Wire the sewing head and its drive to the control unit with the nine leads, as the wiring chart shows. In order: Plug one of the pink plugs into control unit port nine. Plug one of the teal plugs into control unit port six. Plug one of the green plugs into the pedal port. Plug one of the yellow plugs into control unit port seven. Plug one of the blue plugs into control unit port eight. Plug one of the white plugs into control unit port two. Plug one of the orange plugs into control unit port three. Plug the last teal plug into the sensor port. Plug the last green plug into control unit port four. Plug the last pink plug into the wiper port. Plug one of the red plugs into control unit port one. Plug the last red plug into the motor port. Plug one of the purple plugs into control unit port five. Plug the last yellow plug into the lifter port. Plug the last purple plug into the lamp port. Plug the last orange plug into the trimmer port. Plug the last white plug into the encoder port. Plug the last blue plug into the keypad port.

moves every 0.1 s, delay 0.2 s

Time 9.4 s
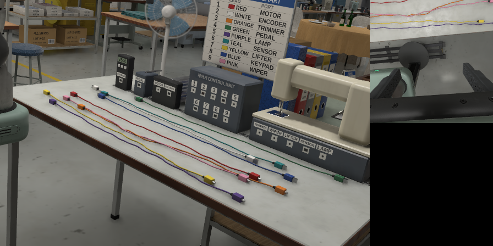C519 R467528584500600500576500435110e378479576

hold
R496507508500499500500
R490517520501497499460
R485525530502493498460
R482529535503488498460
R481531538504486497460
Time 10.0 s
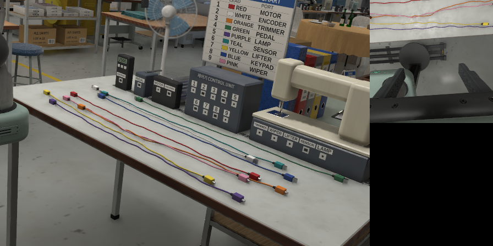C519 R462536593502600502581500441057e373478578

R481532539504485497473
R481532538505484497500
R482532538505484498500
R481531538505485498500
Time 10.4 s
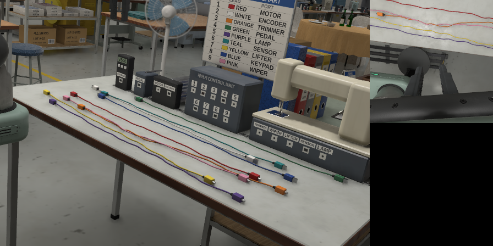C519 R454549608504600509591500459028e365479580

R481531539505485498500
R480531538505485499500
R480531538506485499500
R480532538506484499500
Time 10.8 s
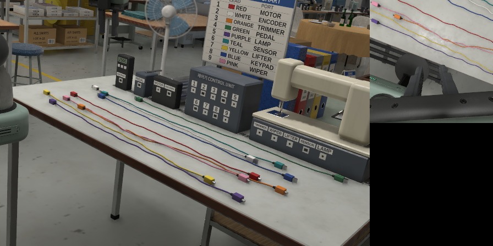C519 R443565627503598518599500485028e363479580

R480531538506484499500
R480531538506485500500
R480531538505485500500
R480531538505484500500
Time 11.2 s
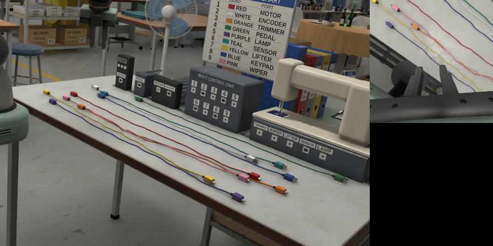C519 R434577641499597525600500506028e370478579

R480532539506484501500
R480532538506485501500e546506506
R479531538505485502500e550510508
R480530537505485502500
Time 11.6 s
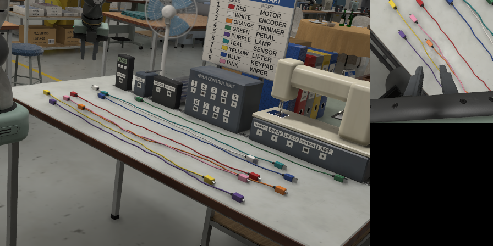C519 R424592658490594531595500530028e387480583

R479532538506484502500
R479531538506485502500
R480531538505485502500
R480532537505485503500
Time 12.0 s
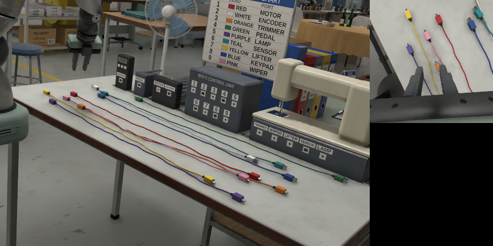C519 R414606674479591535586500552028e409488592

R480533536505485503500
R483533530504486503500
R488532522503488503500
R494523512502492502500
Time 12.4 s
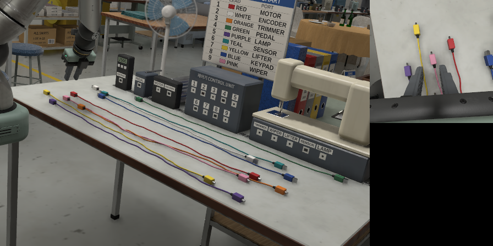C519 R404620689466588534571500570028e426503607

R497510504
R500501500501499499500
hold
R501500500
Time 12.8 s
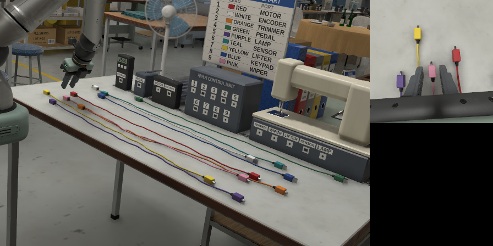C519 R402626692463587533565500576028e431509611

R500508500
R500521500500499501500
R500526501
R500521501500500500494
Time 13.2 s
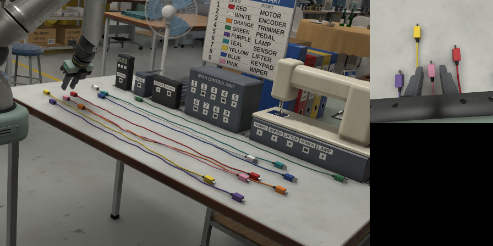C519 R402631692462587533565500576028e433512613

R499512499
R500506499
R500503500
hold
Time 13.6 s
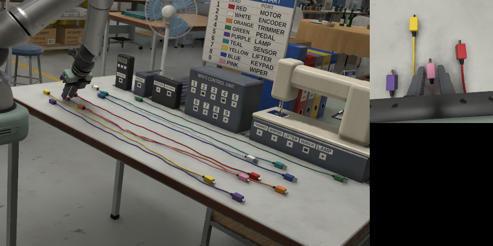C519 R402637692462586533565500576022e435517616

hold
R500499500500500500478
hold
hold
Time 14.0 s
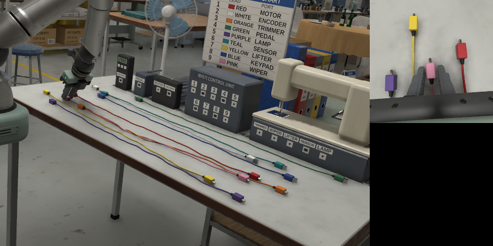C519 R402637692462587533565500576015e435517616

hold
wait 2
R503483499500503500500
R508467498500507500500
R521466492500511500500
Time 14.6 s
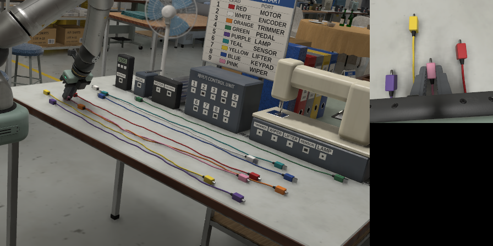C519 R403634692462586533567500575015e434514614

R537474488500514500500
R546484484500515500500
R549493483500515500500
R551499483500516500500
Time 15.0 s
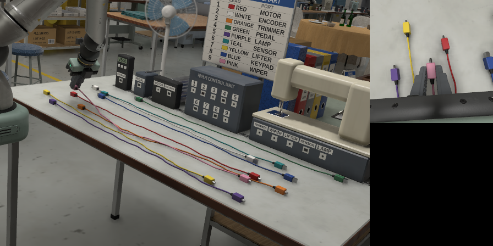C519 R415623688469587539578500562015e432506602

R552500482500516500500
R552499482500515500500
R552499482500515500500
R551500482500516500500e503500490
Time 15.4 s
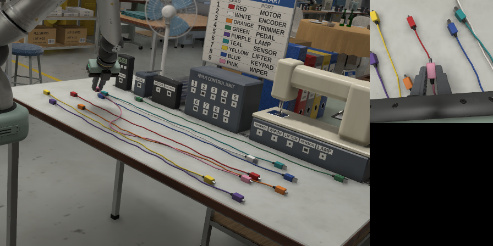C519 R438622682479587546591500542015e435506593

R551500482500516500500e502501493
R552499482500516499500e504503492
R551499481499516499500
R551499481499516500500
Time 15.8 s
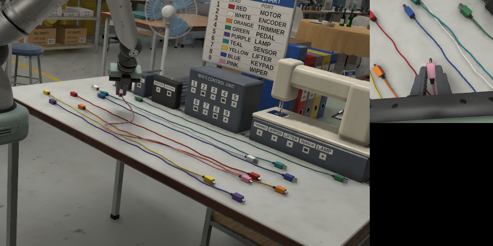C519 R461622675490586549598500519015e438507589

R551500482500516500500
R552500481500516500500
R551499481500516499500
R551499481500515499500
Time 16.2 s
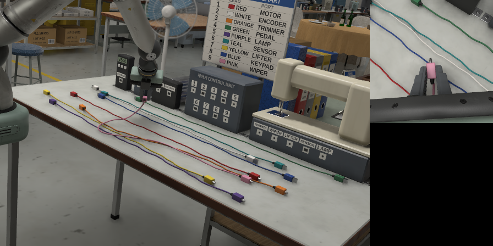C519 R485621667503587550600500494015e441510588

R551499481500515500500
R551500481500516500500
R551499481500516499500
R551499481500516499500
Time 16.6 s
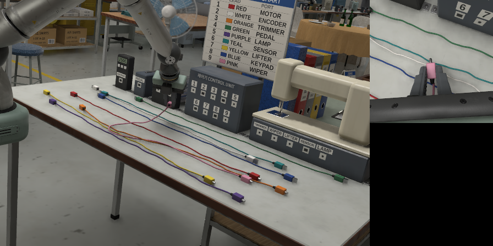C519 R508621660514587548596501471015e445514589

R551501481500516500500
R551505485500516500500
R550510490500515499500
R539518501500512499500
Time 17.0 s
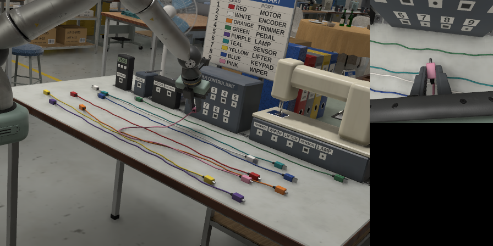C519 R531621653525587543586501448015e450523593

R527522508500508499500
R514515508
hold
hold
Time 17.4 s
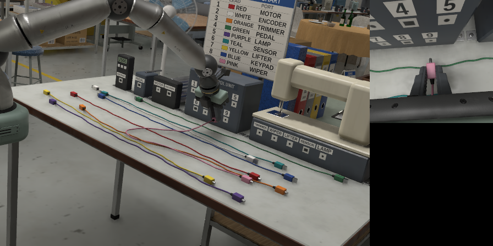C519 R547629654532587538577500436015e455536600

hold
R506501508499500501500
R512501514
R511501514
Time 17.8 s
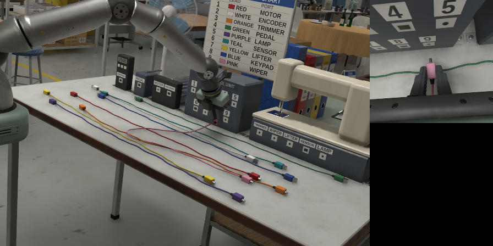C519 R548629656532587538576500435015e455537601

R508499509
R506500507
R506501506
R506500507
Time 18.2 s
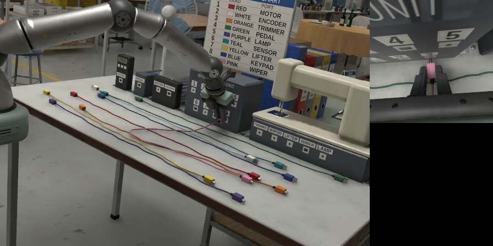C519 R551629660531587537576500435015e456544605

R507500508
R507500508
hold
hold
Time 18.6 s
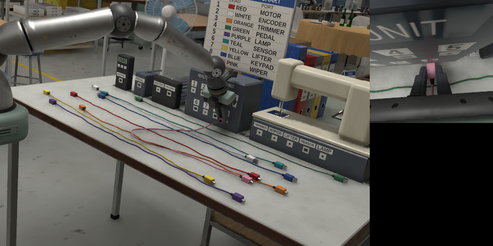C519 R553629662531588537576500436015e457547607

R502500502500500499500
R499500499500500500500
hold
hold
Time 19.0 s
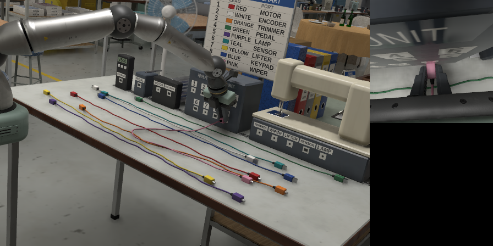C519 R553629662531588537576500435015e457546606

R499500499500500501515
hold
hold
hold
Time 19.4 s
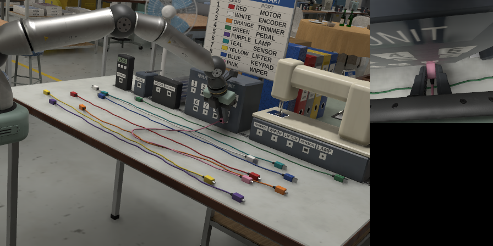C519 R553629662530588537576501435028e457546606

R498499499
R492487496500498500500
R484474495500496500484
R471474504500491499500
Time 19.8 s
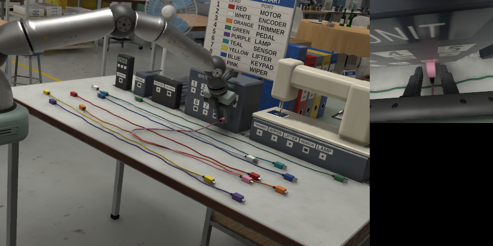C519 R552629661530588537577501436030e456543605

R460483516500485500500
R456492524500482500500
R457497528500482500500
R457500530500482501500
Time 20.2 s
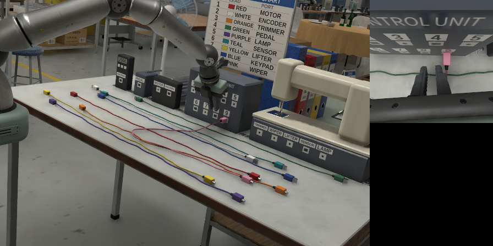C519 R535619665523588543588500453014e450528601

R457501530500482501500
R457501529500482500500
R457502529500482500500
R457501529501482500500
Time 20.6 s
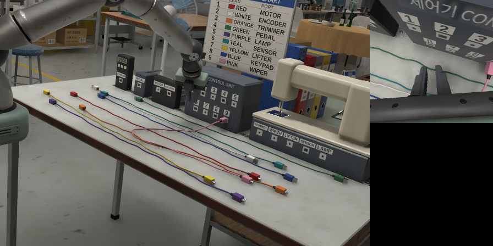C519 R515619678510588547598500479014e447523602

R457501529501482500500
R457501529500482501500e494497511
R457501529500482501500
R457501529500482500500
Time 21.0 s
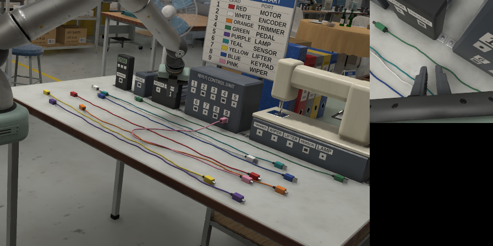C519 R495620690497587548600500506014e445521605

R457501528501482500500
R457501528501482501500
R457501528500482501500
R457501528500483500500
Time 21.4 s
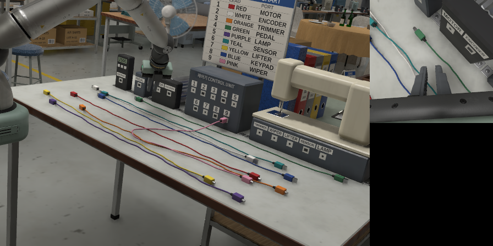C519 R478620700485587547595500530014e443521610

R457501528500483500500
R457501528500482500500
R457502528501482500500
R457502527501482501500
